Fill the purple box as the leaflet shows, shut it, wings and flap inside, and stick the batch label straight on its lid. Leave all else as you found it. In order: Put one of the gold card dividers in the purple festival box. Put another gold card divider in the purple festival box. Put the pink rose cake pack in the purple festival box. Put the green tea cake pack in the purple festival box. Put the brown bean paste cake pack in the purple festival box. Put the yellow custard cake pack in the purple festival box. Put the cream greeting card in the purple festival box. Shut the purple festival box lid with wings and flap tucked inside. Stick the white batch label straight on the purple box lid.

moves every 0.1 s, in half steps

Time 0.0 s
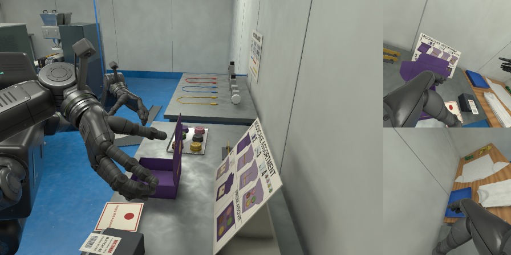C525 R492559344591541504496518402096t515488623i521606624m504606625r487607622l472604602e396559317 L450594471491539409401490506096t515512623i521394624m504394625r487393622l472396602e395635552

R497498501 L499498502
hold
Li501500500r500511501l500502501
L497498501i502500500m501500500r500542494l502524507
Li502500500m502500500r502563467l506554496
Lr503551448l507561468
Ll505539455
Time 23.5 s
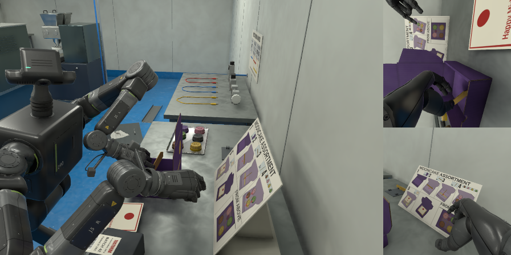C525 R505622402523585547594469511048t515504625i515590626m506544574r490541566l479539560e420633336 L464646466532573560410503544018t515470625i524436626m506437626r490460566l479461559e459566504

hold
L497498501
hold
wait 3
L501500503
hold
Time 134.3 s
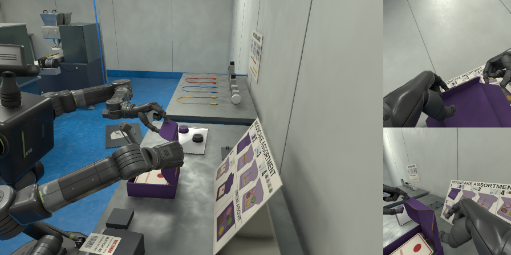C525 R490613436497568574591471530020t515522624i515571626m506543574r490540566l478539560e399611368 L480604478572557460440580505023t515481624i515429625m506456574r490459566l479461559e419601577

L490450518i500497500e487468515
L486462531505500506500i501500500
L492474543511502512500t501495500i501506500m500500499
L506482555515504520500t500498500i500501500m499500500
L521494561518508527500t501496500i500502500
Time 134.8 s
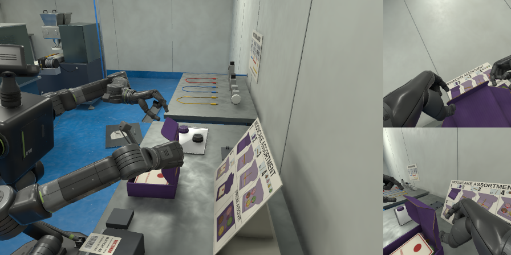C525 R490613436497568574591471531020t515522624i515571626m506543574r490540566l478539560e399612368 L479596486566566463433573511020t515478624i516431625m506456574r490459566l479461559e413593584

L529504556518510530500t500499500i499498500m500500501
L531512550516514530500
Re503498502 L529518542513516531500e481476514
L525520537508516530500
L522522532501518530500
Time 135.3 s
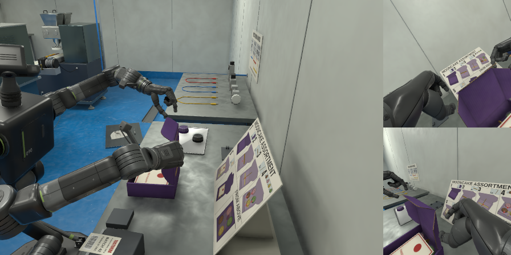C525 R490613436497568574591471531020t515522624i515571626m506543574r490540566l478539560e399611368 L486600498542584466419552528020t515477624i515429625m506456575r490459566l479461559e407587589

L520526528497520529500
L518526527491522528500
L516526523486524527500
L517526517478526529500
L520528509472526530500
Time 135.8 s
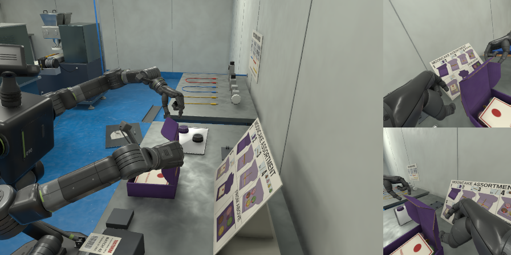C525 R490613436497568573591471531020t515522624i515571626m506543574r490540566l478539560e399611368 L490607504513587453415534540020t515477624i515429625m506456575r490459566l479461559e408593590

L522528500466524528500
L522528489462520527500
L519522484465516522500
L511516484474510516500
L505506489484506509500
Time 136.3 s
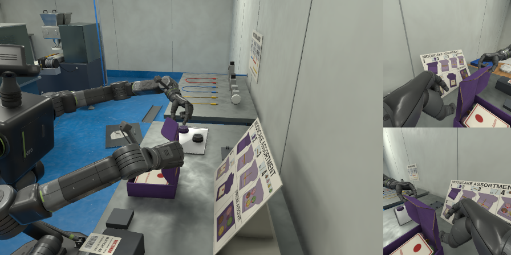C525 R490614436497568573591471530020t515522624i515571626m506543574r490540566l478539560e399611368 L495613501486570430415528545020t515477624i515429625m506456575r490459566l479461559e415606584

hold
L497498498497500501500
hold
hold
hold
hold
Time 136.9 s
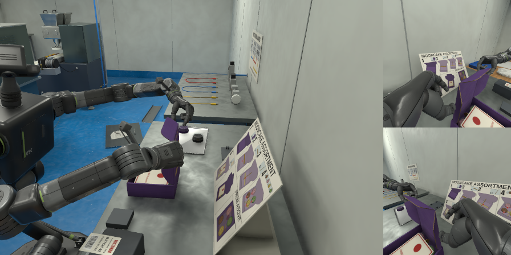C525 R490613436497568574591471531020t515522624i515571626m506543574r490540566l478539560e399611368 L495613500485568428415529545020t515477624i515429625m506456575r490459566l479461559e416607583

L498498499
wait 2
R498498506 L497498493
R501498513499500502500 L496498488
R501500523 L495498479502500501500
R502500528499498502500 L493500475e507488490
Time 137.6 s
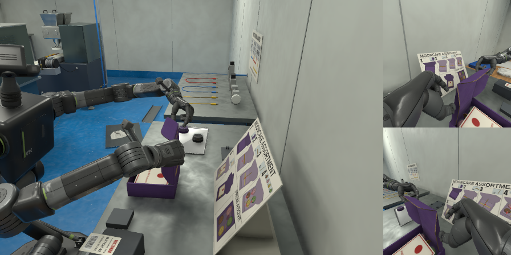C525 R490614439496568573591472531020t515522624i515571626m506543574r490540566l478539560e400611369 L495613497484568428415528545020t515477624i515429625m506456575r490459566l479461559e417607582

R497500532 L489500470501498503500
R494498533 L489498470
R491496530 L486498471
R489498526 L484498474t500501500i500499500
R484500523t501501501 L480500479t501496500i501503500m500500499
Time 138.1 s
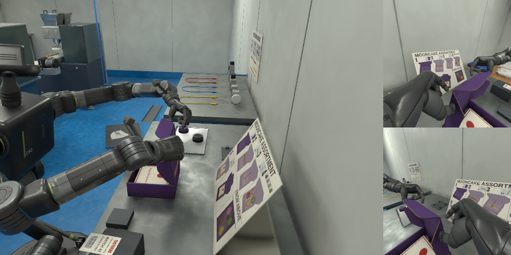C525 R489614446495568573591472532021t514521624i515571626m506543574r490540566l478539560e402611371 L492614490484568428414527544020t514478624i515429625m506456575r490459566l479461559e417605581

R478506519t502502501 L476504486499502497500t501491499i501508499m500500497r500500497l500500498
R470512511501498498500 L468512493t502489498i501510498
R463518508502498497500 L463518497498502496500t501501500i499498500m500500501r500500501l500500501
R459524506502498497500 L461524500t501506501i499494501r500500502l500500502
R461526504t502499500i499500500e475512476 L460528502t501509502i499492502
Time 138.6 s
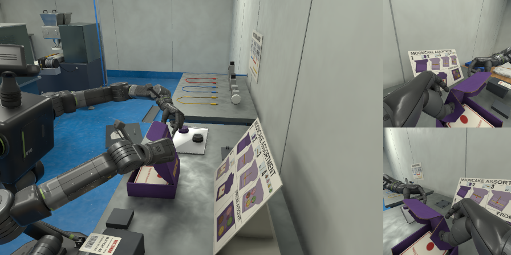C525 R481618448496568573590470532019t515523625i515571626m506543574r490540566l478539560e398613367 L484618489485568428416529545018t514476624i515431625m506456574r490460566l479461559e414607585

R463530504e476508479 L463530501t502506501i500496501r500500501
R466532503 L464532502t502504501
R469534503501502503500 L469534503501498503500
R472538502499504504500t501498499i500501500 L472538502501496503500t501502500i500498500
R474536502499506502500t501496499i500503500 L474536502502494501500t501502500i500497500
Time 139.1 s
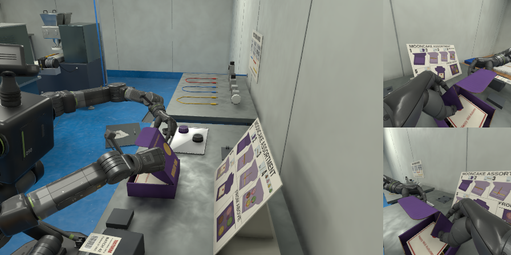C525 R474627449496568574591472531022t516521624i515572626m506543574r490540566l478539560e392616361 L477627490485568428415528544026t516482625i515427626m506456574r490460566l478461560e409610591

R476534503500506500500t501498500i500501500 L476534500501494498500i499498500e483498517
R476534503501506496500t501494500i500505500 L477532501498494496500t500504500i500496500e484498516
R477530501502506494500t501495500 L477530501497494493500t500503499e484502516
R479530502502506489500t500495500 L479532502496494492500
R480530501504506488500 L480530501495494489500
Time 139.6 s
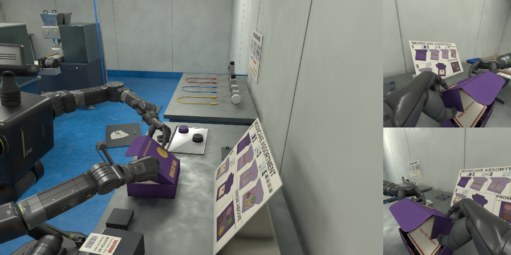C525 R469636449504567574591467526031t515515624i515578626m506543574r490540566l478539560e386618358 L472636490492567426414533538032t515486624i515422626m506456574r490460566l478461560e405610595

R484522501502504489500 L486522503495496489500
R489514502502504494500i500499500 L490512500t500499500
R494506501502502497500t501500500 L493506500498498496500i499501499
R497502501t501504500i501496499 Lt501496500i500504499r500500499
Rt501509500i501492499m500500497r500500497l501500498 Lt501491500i500508499m500500497r500500497l501500498
